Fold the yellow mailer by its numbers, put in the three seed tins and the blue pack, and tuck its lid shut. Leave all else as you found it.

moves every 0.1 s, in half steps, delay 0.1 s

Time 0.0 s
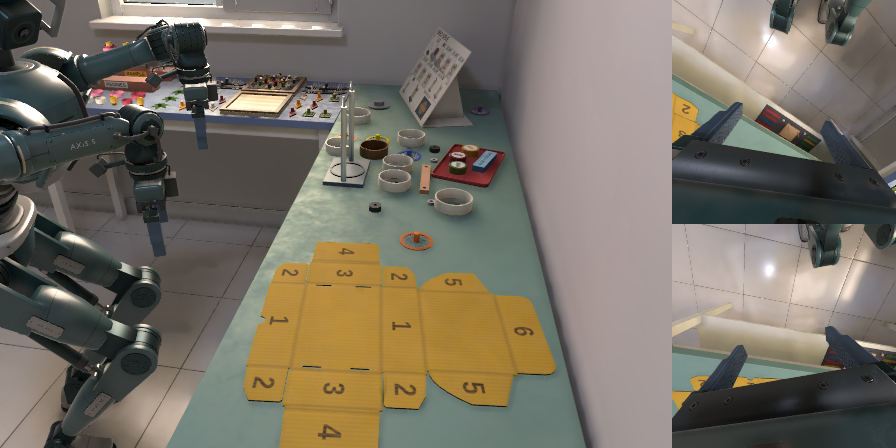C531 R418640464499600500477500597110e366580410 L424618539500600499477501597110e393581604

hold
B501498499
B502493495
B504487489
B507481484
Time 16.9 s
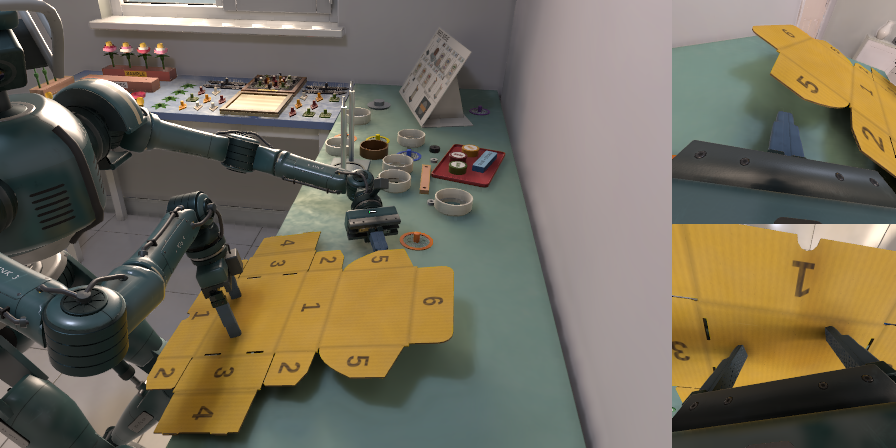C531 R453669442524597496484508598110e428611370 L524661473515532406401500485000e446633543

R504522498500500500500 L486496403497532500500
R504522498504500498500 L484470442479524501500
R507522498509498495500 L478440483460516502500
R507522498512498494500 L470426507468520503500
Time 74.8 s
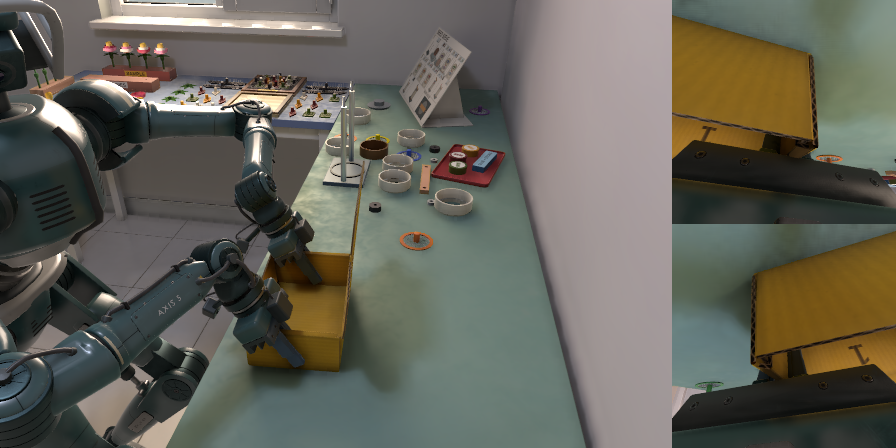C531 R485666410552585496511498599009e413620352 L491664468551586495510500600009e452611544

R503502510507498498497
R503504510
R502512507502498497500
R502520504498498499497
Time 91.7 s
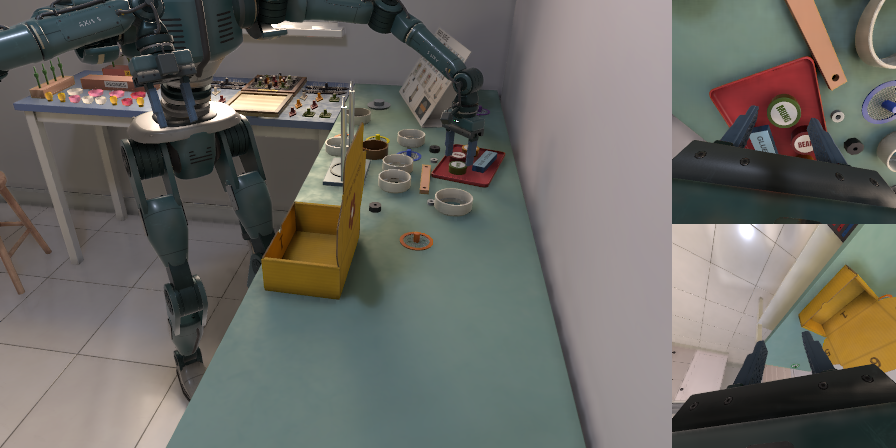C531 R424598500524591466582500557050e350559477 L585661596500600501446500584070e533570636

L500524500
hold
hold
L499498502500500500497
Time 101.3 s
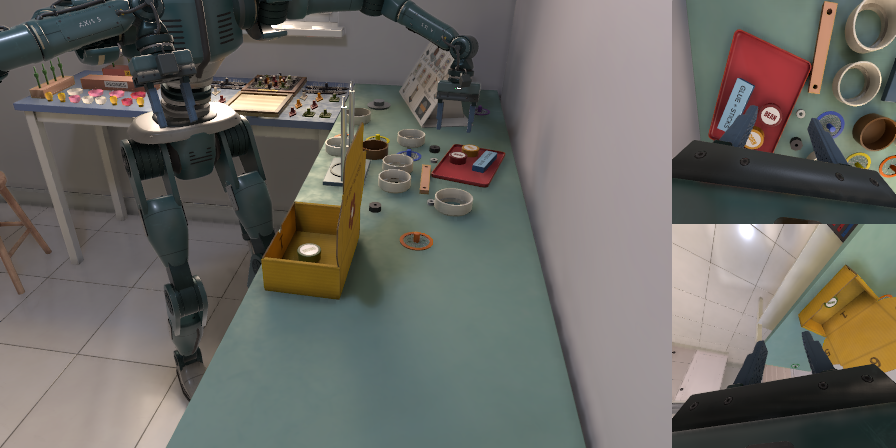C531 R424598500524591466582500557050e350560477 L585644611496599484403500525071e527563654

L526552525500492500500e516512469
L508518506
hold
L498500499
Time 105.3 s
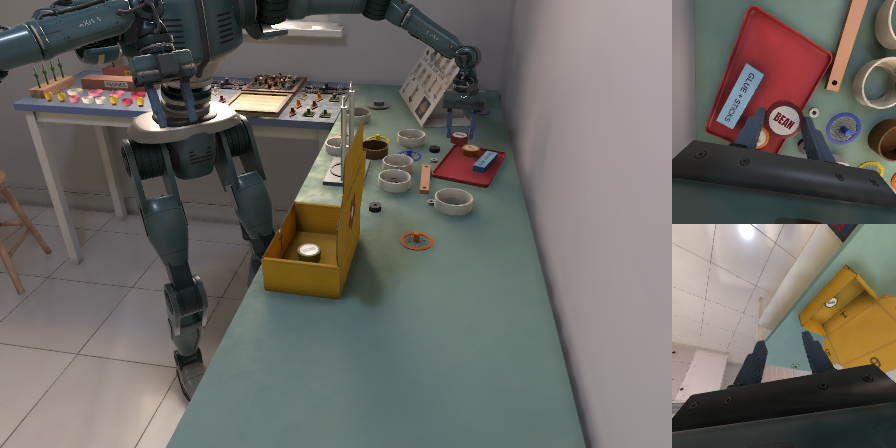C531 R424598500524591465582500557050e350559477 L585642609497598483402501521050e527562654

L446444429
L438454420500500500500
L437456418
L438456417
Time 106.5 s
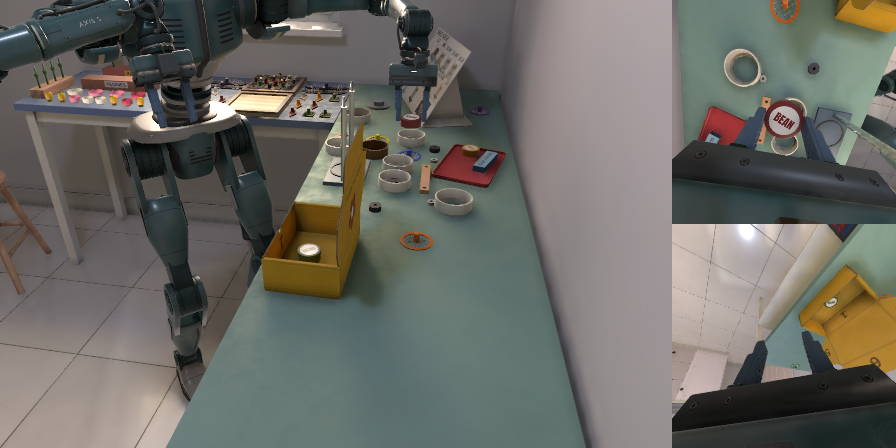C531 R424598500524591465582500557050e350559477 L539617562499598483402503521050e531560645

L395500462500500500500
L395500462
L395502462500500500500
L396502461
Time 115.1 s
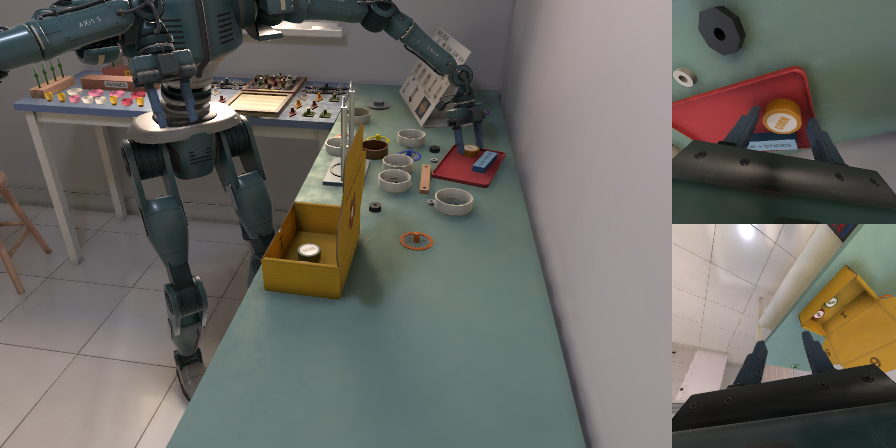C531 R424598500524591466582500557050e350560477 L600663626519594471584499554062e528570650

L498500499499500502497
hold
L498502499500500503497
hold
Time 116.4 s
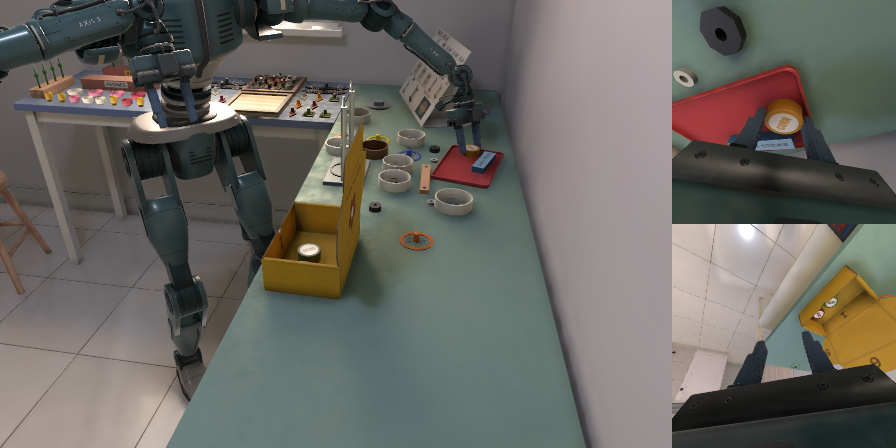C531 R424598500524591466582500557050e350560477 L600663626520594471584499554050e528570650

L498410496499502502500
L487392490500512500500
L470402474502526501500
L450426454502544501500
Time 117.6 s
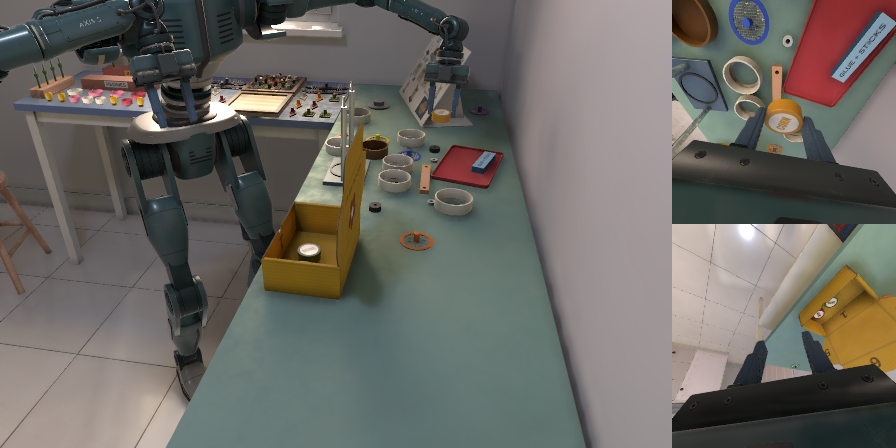C531 R424598500524591466582500557050e350560477 L568625598488595473592500460050e522557663

L423460433503568502500
L423460433503566502500
Re501500498 L424460431502566501500e527510448
Re501500498 L424460434502566501500e528506441
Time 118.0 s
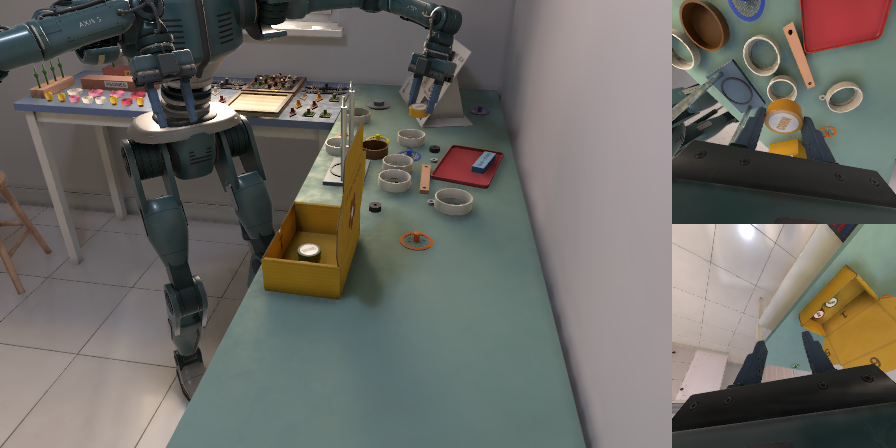C531 R424598500524591465582500557050e350560477 L551616583475596485560502420050e526560655

L424460434502566501500e530506432
L423462436503564502500e528506421
L423464436504564501500
L418478439502566501500
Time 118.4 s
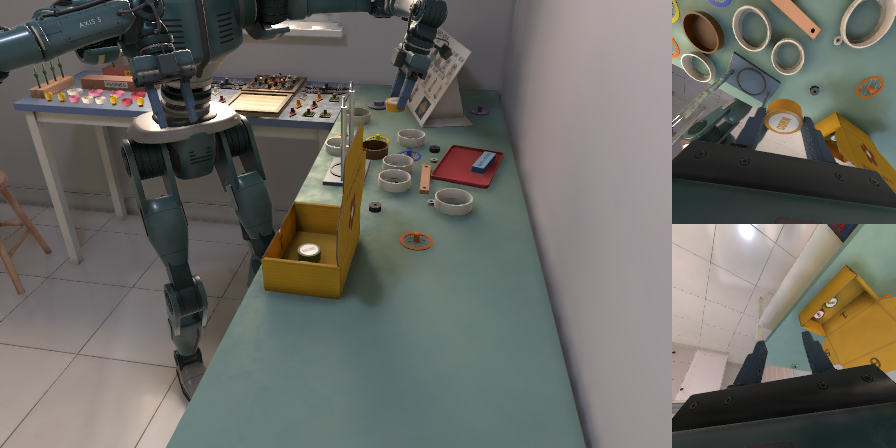C531 R424598500524591466582500557050e350560477 L532607567470596503507505400050e534561635

L413492443502566501500
L410498446502564501500
L409498448502564501500
L411500449503562502500e493492394
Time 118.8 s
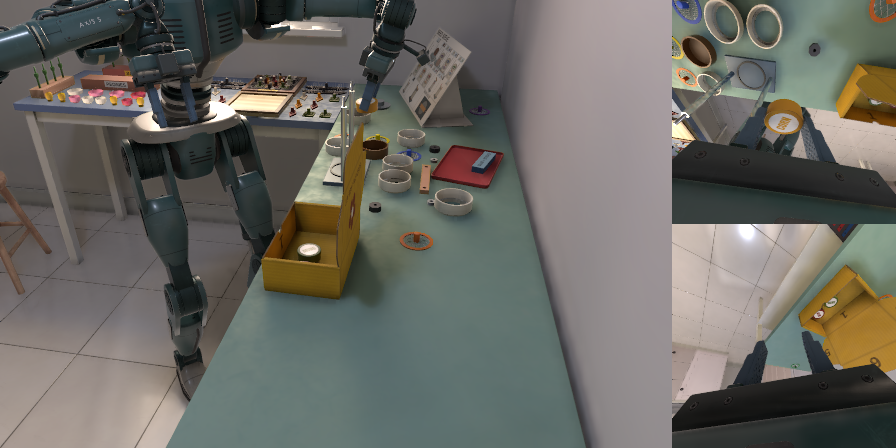C531 R424598500524591465582500557050e350560477 L513605554476595518458506410050e536563614

L412502447503564502500e487468392
L417506444502564501500e476456393
L428514442503564500500e466464390
L452536435503566500500e461492400
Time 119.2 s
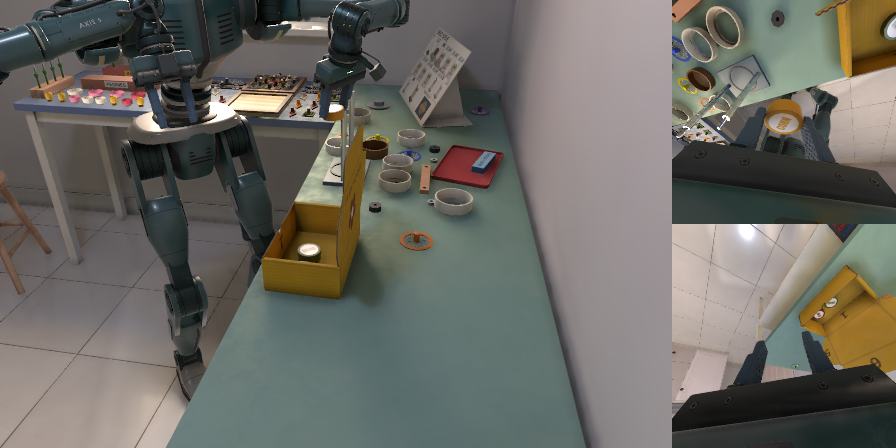C531 R424598500524591466582500557050e350560476 L496606544485595529424508436050e533558596

L476558429502566501500e454500406
L492572425502566501500e452508418
L500576424500566500500
L500578424502568501500
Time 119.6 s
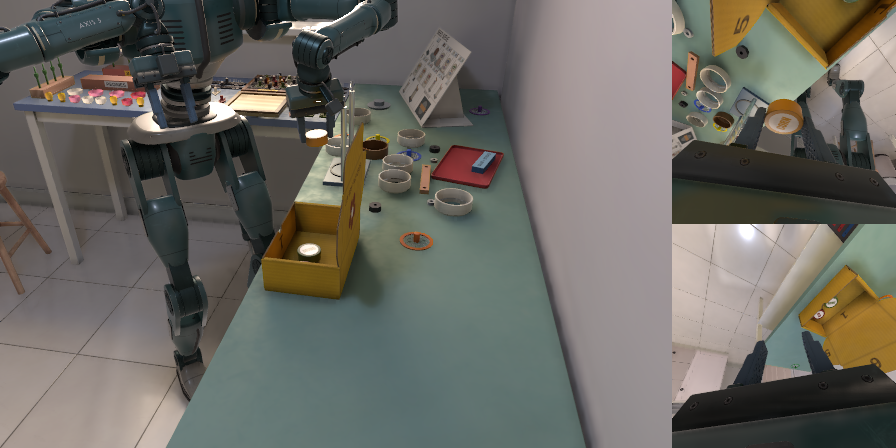C531 R424598500524591465582500557050e350560476 L489619526503594535401508488050e519558570

L500580424502568501500
L502584428500562500500
L504590440500552500500
L502598461500532500500
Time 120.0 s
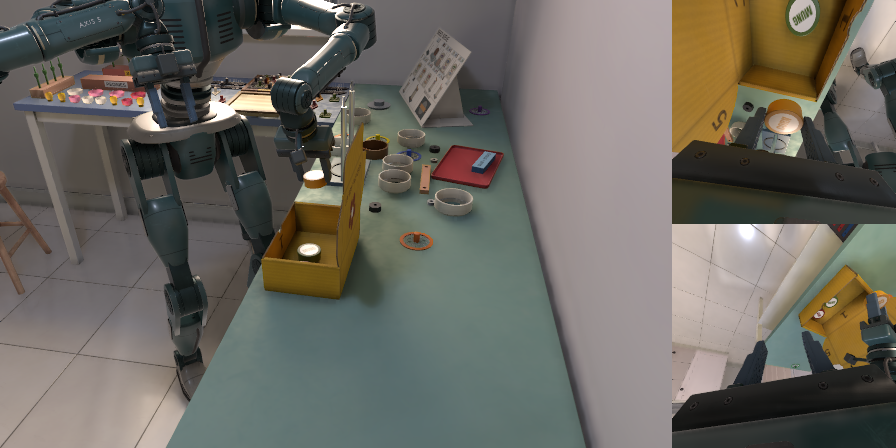C531 R424598500524591465582500557050e350560477 L489637510519593532407507536050e506567558

L503602482497514500500
L504592495497506500500
L503574500
L501554498
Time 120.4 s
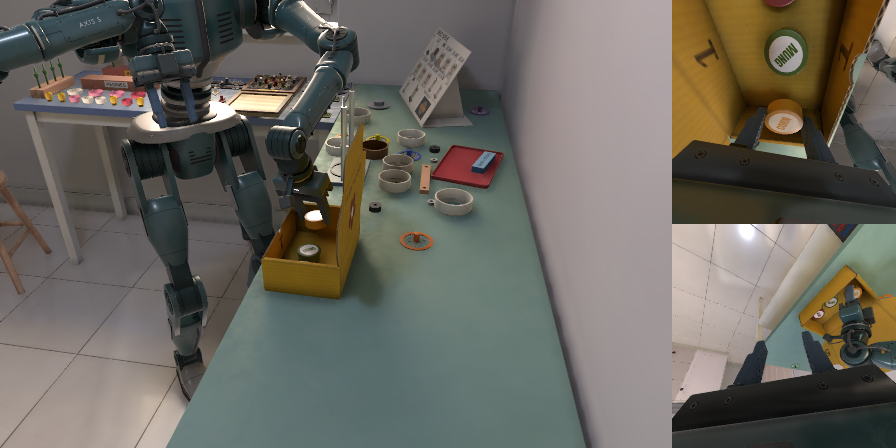C531 R424598500524591466582500557050e350560477 L489657507522593529412507547050e499578555

L503538500
L500520500
L500506500500500500512
hold
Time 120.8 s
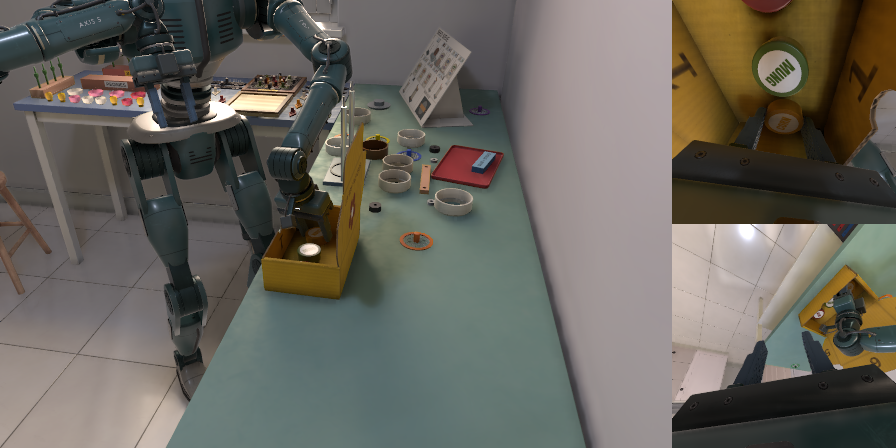C531 R424598500524591466582500557050e350560477 L489664507522593529412507546050e497581555

hold
hold
hold
hold
L500446500500498500497
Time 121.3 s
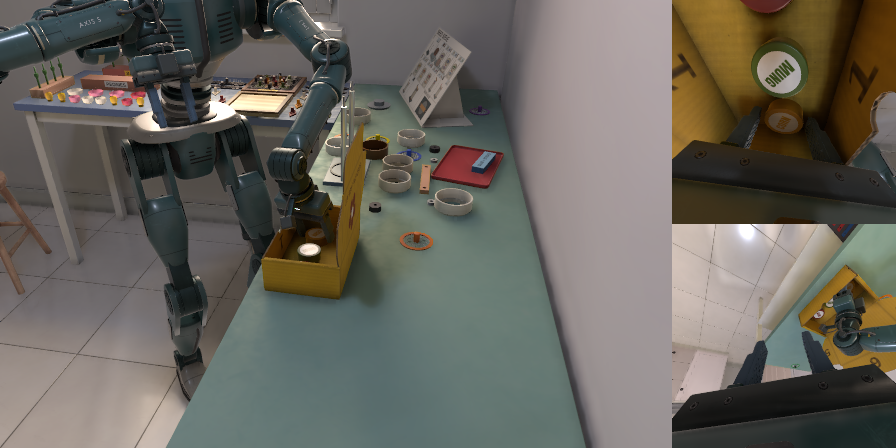C531 R424598500524591466582500557050e350560477 L489664507522593529412507546062e497581555

L501394506500498500496
L504382528
L505396556500500500497
L508422585
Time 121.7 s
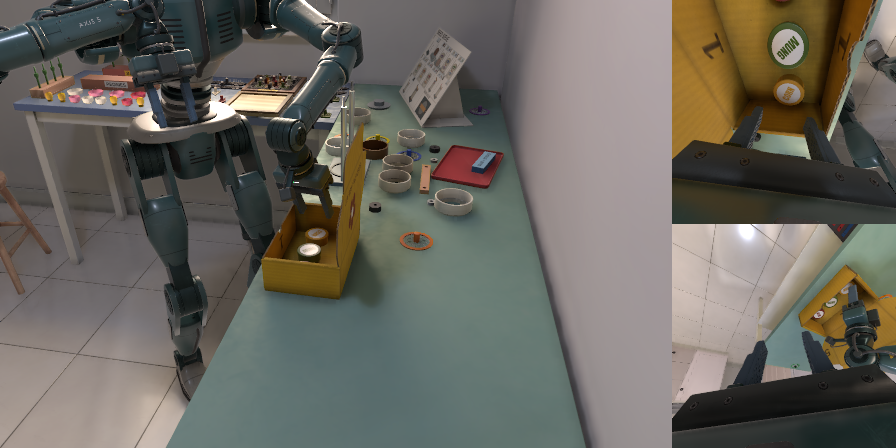C531 R424598500524591466582500557050e350560477 L490644511523593528411507546055e510568560

L512446605503502500497
L525460615501502498500
L542468613500500500497
L571480595500500500500
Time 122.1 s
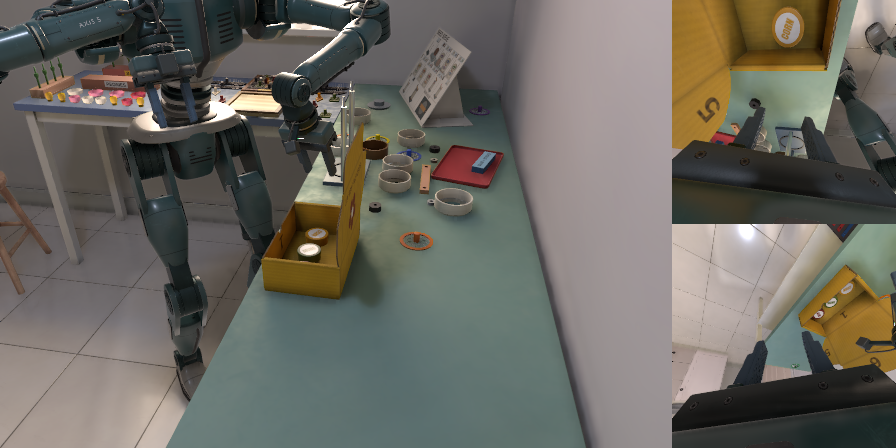C531 R424598500524591466582500557050e350560477 L493633530524593527412509547052e521562573

L595490576
L609496561e535482595
L614500555501502498500
L615502553
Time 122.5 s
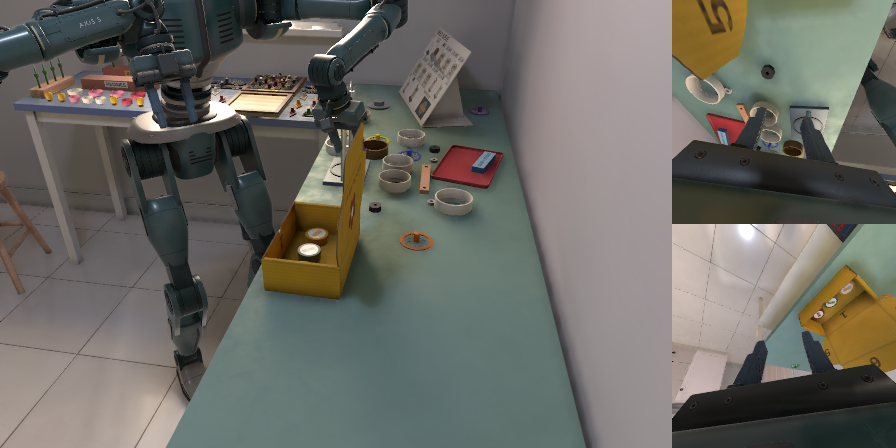C531 R424598500524591466582500557050e350560477 L515630549524593526412509547049e534557601

L613504557
L609508561500502497500
L607512565
L604516568
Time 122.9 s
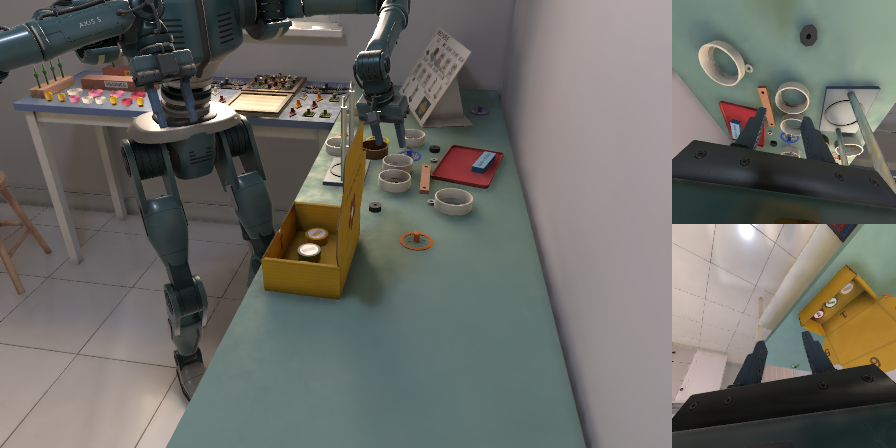C531 R424598500524591466582500557050e350560477 L539631562526593526413510549049e536557620

L603518569498500499500
L603518569497502498500e494502564
L603518569e492500550
L602516568e492502540
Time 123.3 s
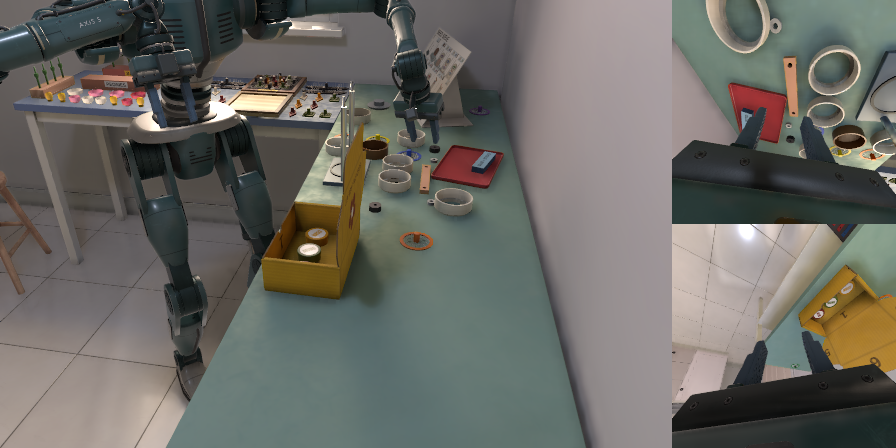C531 R424598500524591466582500557050e350560477 L562635578526593524414511549049e534558634

L602516568500502497500e492506530
L603516569e494506521
L602518571498502499500
L602518568498502499500
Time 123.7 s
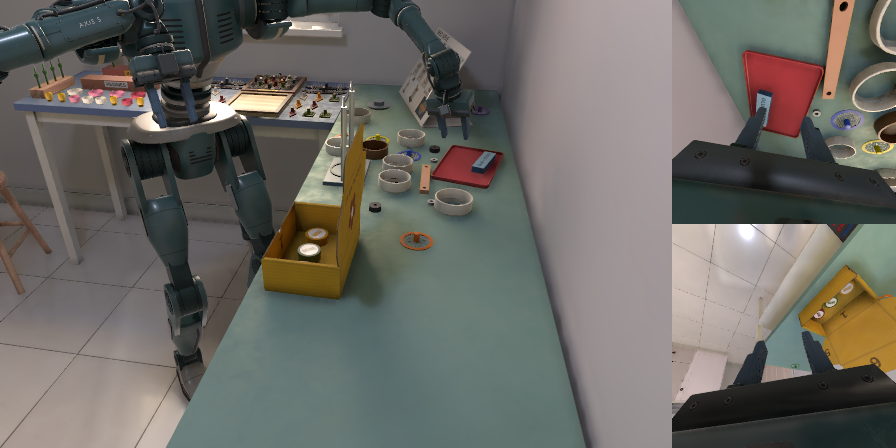C531 R424598500524591465582500557050e350560477 L584639593527593524414512550049e533560639

L600524564
L581548552500502497500
L559566538
L531548519
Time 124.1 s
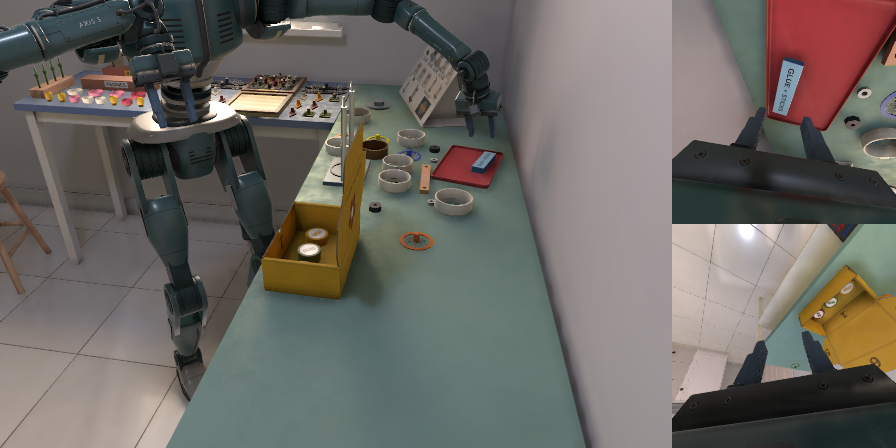C531 R424598500524591466582500557050e350560477 L602645606528593523415513550049e534563635

L509518502498500499500
hold
hold
hold
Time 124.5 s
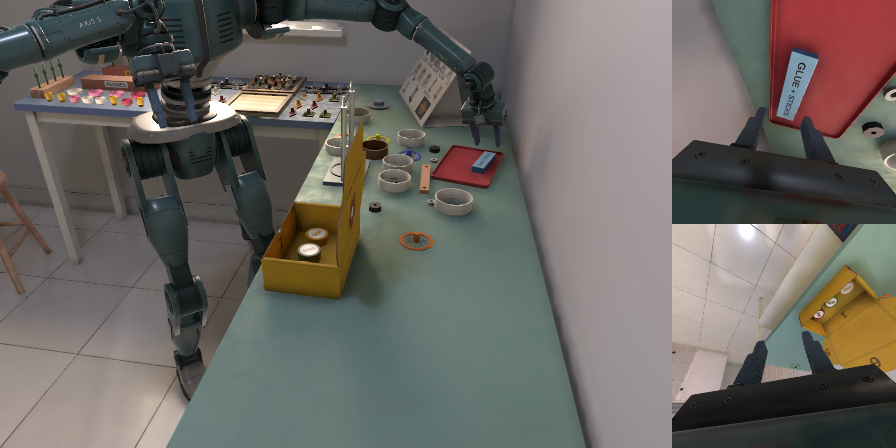C531 R424598500524591466582500557050e350560477 L606651609529593523415514551049e534566631

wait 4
L498502499
hold
hold
hold
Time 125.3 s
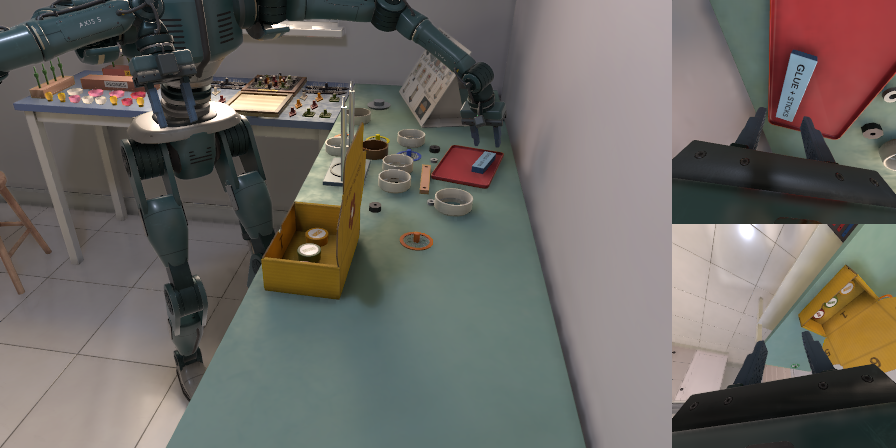C531 R424598500524591466582500557050e350560477 L606652608529593523415514551049e534566631

L495520494485502509500
L491540488475504516500
L495542491480504513500
L498538493488502506500
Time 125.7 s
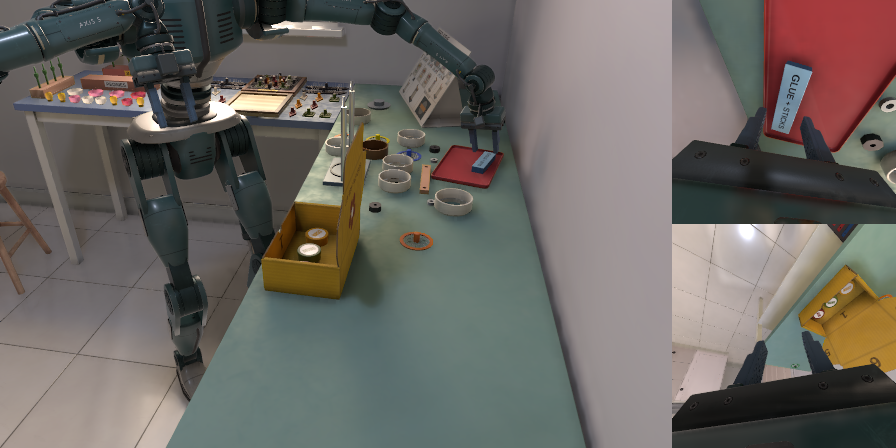C531 R424598500524591466582500557050e350560477 L605658607521597510415513551049e534570630

L498534496
L500528500
L500516500
hold
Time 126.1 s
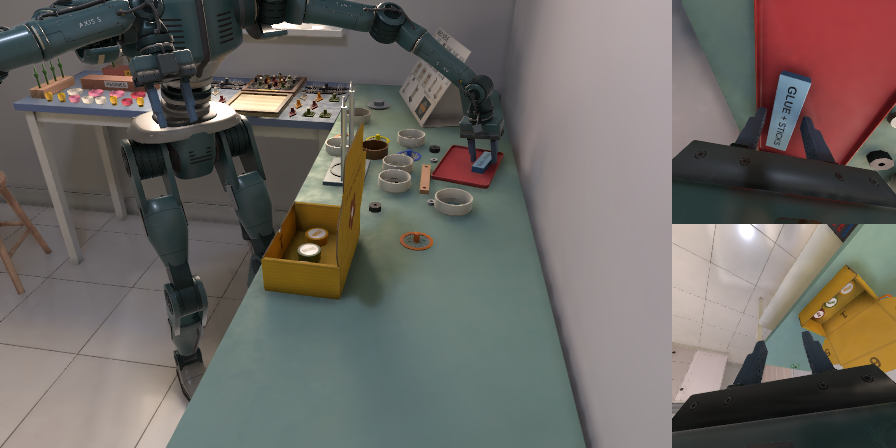C531 R424598500524591466582500557050e350560477 L605664606521598508415514551049e534574627

L500500500
L500500500500500500497
hold
L500500500500500500496
hold
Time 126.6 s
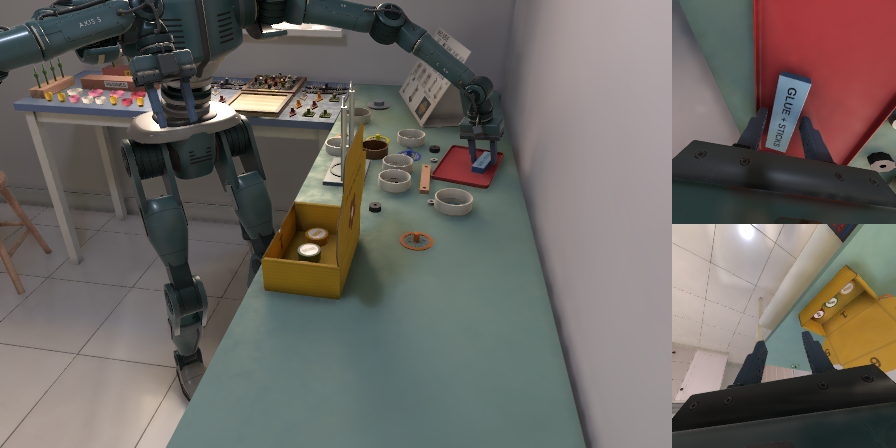C531 R424598500524591466582500557050e350560477 L605664606521598508415514551044e534574627

L500500500500500500497
hold
L500500500500500500497
hold
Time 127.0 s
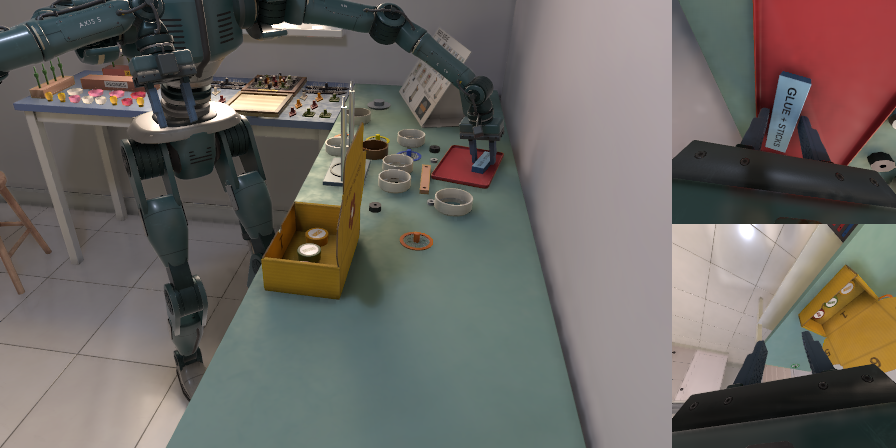C531 R424598500524591466582500557050e350560477 L605664606521598508415514551038e534574627

L500500500500500500497
hold
L500500500500500500497
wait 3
L500452500
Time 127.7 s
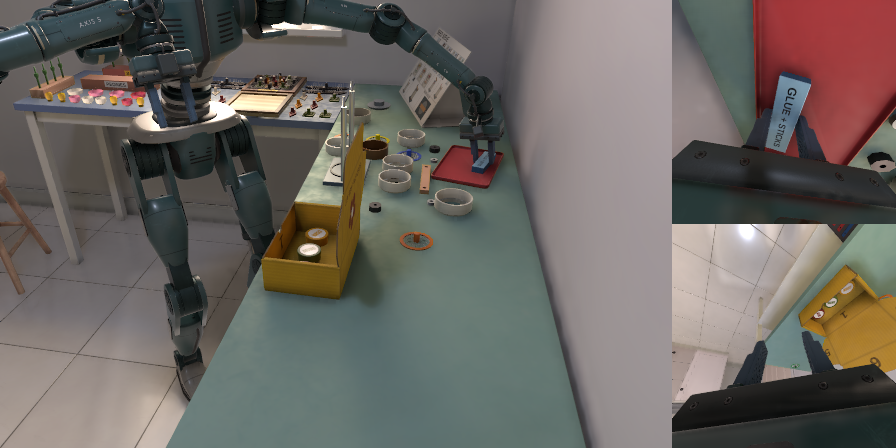C531 R424598500524591466582500557050e350560477 L605664606521598508415514551034e534574627

L498404499500500500496
L482392491500498500509
L460408477499498502500
L434436462498496503500
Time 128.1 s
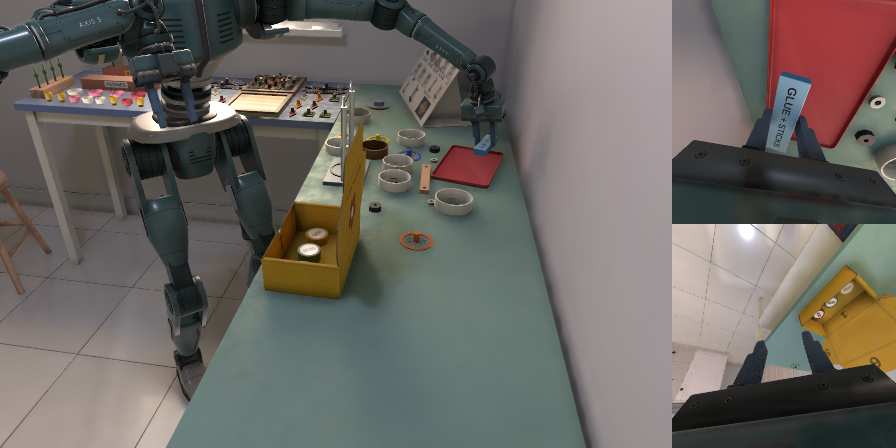C531 R424598500524591465582500557050e350560477 L603648605521597508415514550034e533565636

L415460450499494504500
L407470444499494504500
L405472442498496503500
L404474444498496503500e497488510
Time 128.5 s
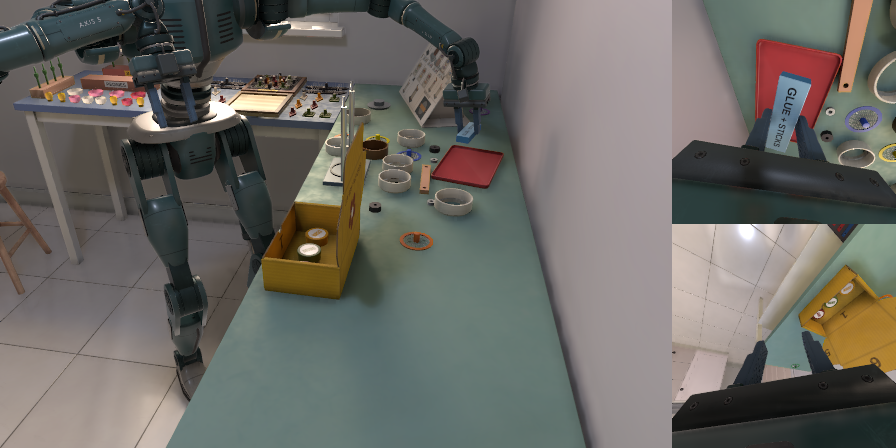C531 R424598500524591466582500557050e350560477 L584636593519598507413513547034e530560646

L404474444496494505500
L404474441496494505500
L405474442498494503500
L405472442498494503500
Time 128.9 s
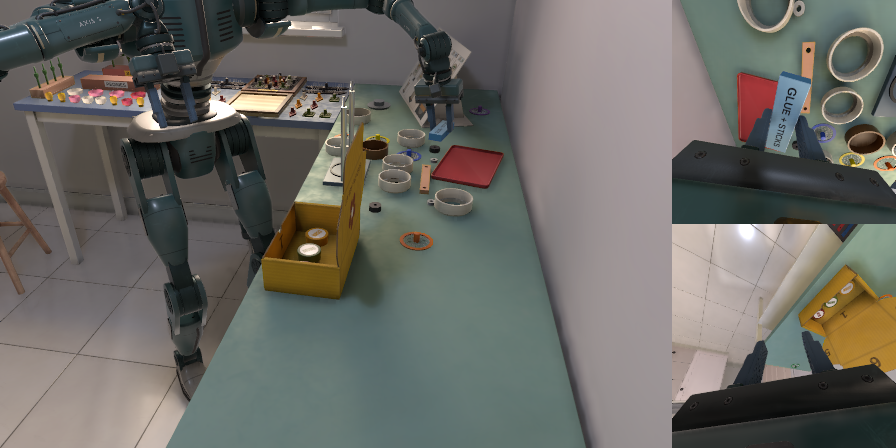C531 R424598500524591466582500557050e350559477 L563630581517598506411513543034e531558646

Re501500498 L405472442498494503500e512490469
L404474444498496503500e510486460
L406472445499496504500
L406472445499494504500
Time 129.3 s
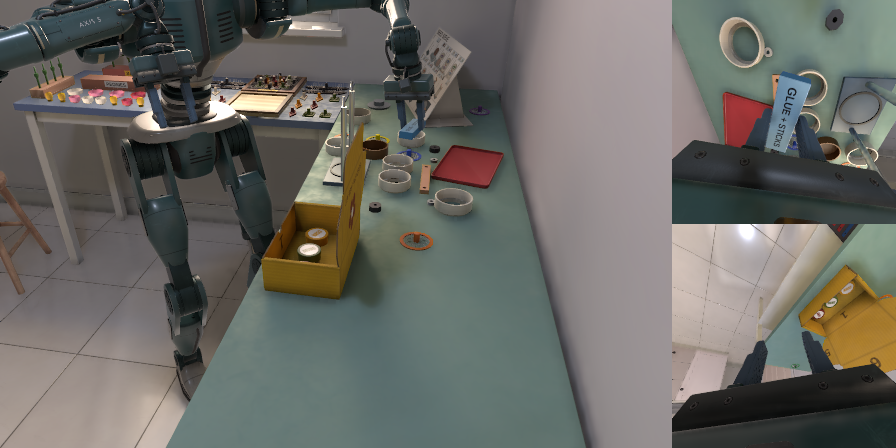C531 R424598500524591466582500557050e350560477 L542624568515599505409512539034e533556637

L405474442498494503500
L408478439498494503500
L410480436498494503500e506484414
L412488430498496503500
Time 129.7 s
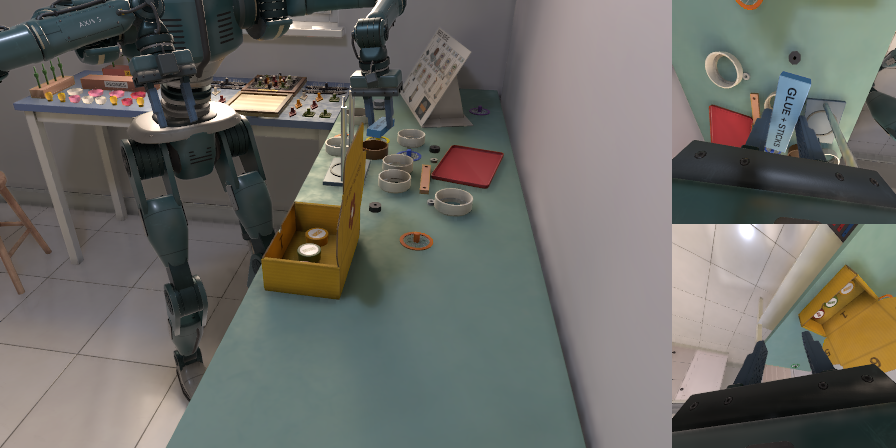C531 R424598500524591465582500557050e350560477 L524619557514599504407511535034e535555626

L416494425498496503500
L419500422498494503500
L420502421496494502500
L420502421496494502500e471496397
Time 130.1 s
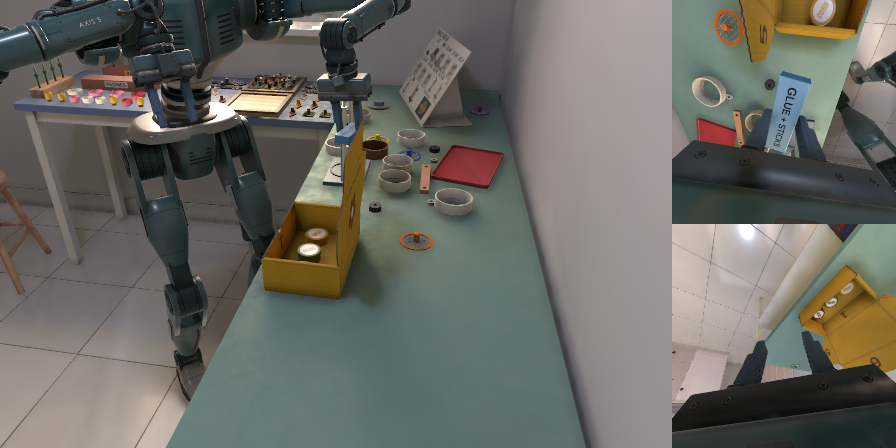C531 R424598500524591465582500557050e350560476 L506617541511599503406510532034e534553604

L424506419496496502500e466500403
L443522413496496502500e460512408
L462538408496494502500e458520420
L480550404495494504500
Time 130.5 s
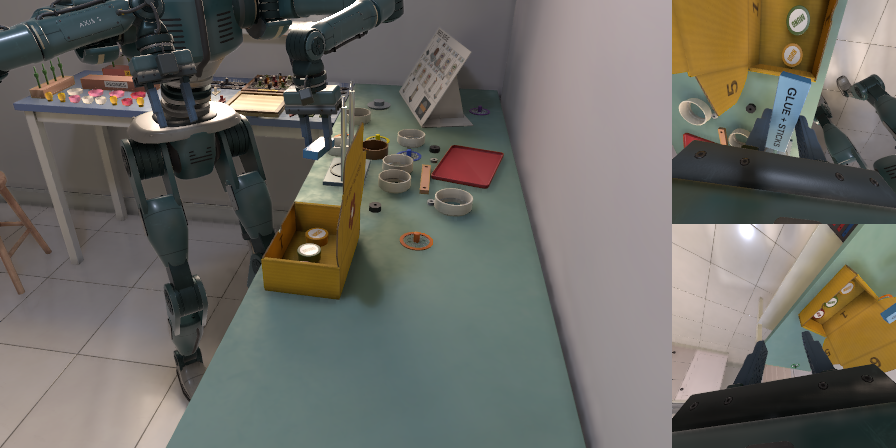C531 R424598500524591466582500557050e350560477 L489621520510600501404509527034e524555577

L490556404496496502500
L496560406496496502500
L498564410496496502500
L499580429496496502500
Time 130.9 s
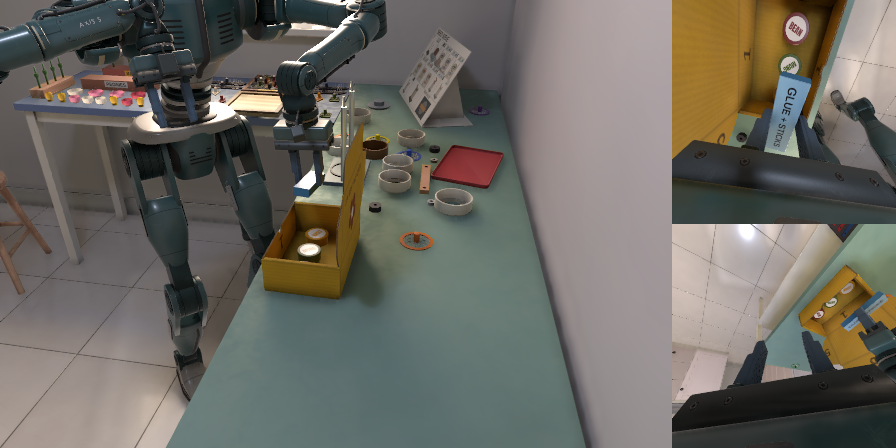C531 R424598500524591465582500557050e350560477 L486633499507600500403507523034e512564563

L499592452
L503586477
L505574494
L506556499
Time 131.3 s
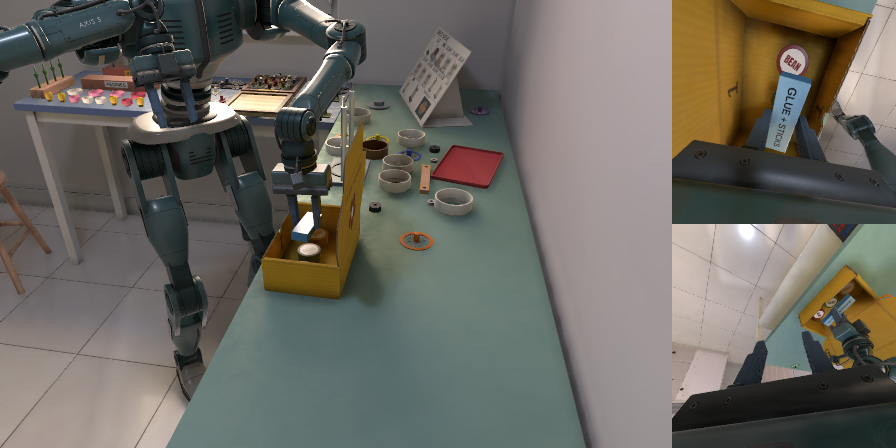C531 R424598500524591466582500557050e350560477 L486652490506600499402506521034e504575557

L504540501498500499500
L502522501
L502508501500500500512
L502500501500500500500
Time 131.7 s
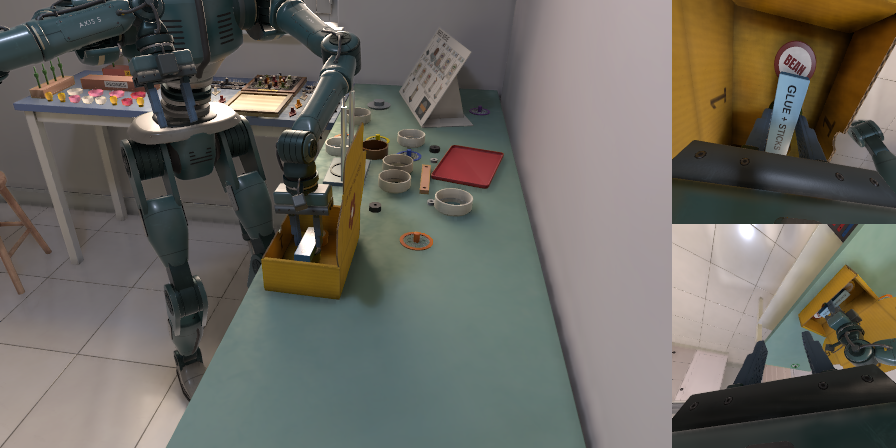C531 R424598500524591466582500557050e350560477 L486659490507600499403507521034e503578557

hold
hold
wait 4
L500498500
hold
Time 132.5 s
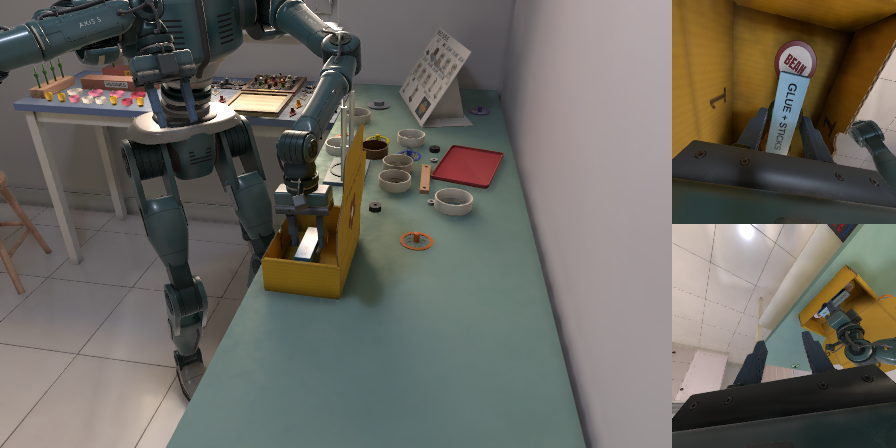C531 R424598500524591466582500557050e350560477 L486659490507600499403507521046e503578557

hold
hold
L502454501
L501406506500502500500
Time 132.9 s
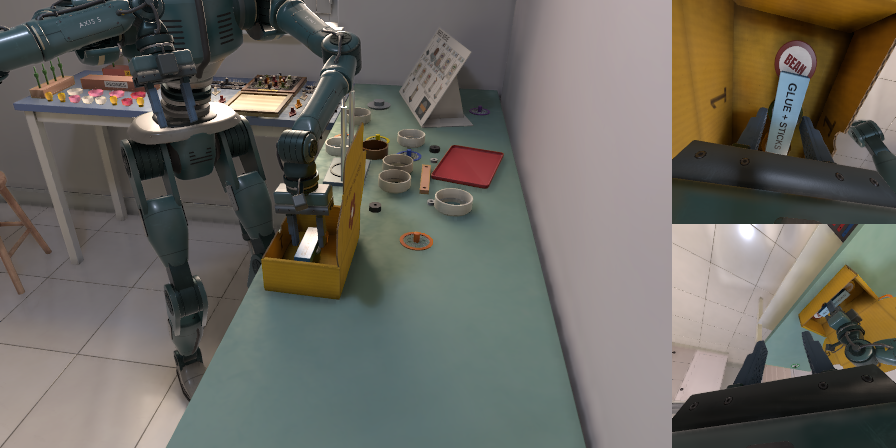C531 R424598500524591466582500557050e350560477 L486655490507600499403507521046e504575558

L501392521500508500500
L501400541502516501500
L505412562502526501500
L504422576502532501500
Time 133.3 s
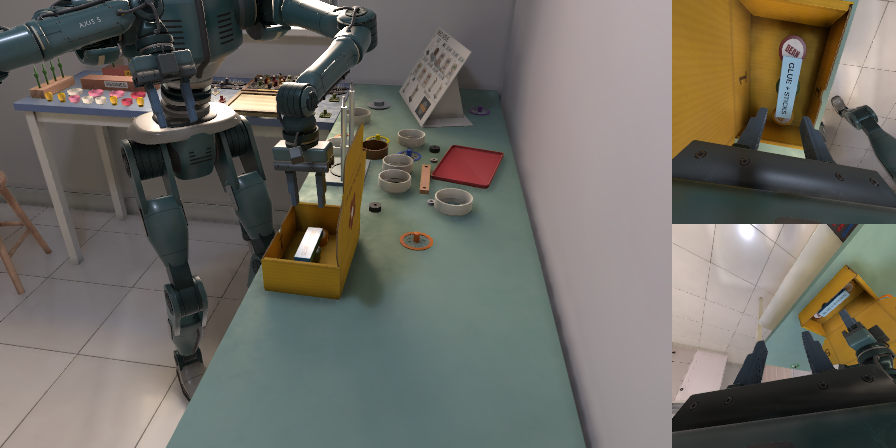C531 R424598500524591466582500557050e350560477 L487633499506600497406507533046e515563565

L504426584502534501500
L507426583503534500500
L520426579503534500500
L535426572502536501500e539456578
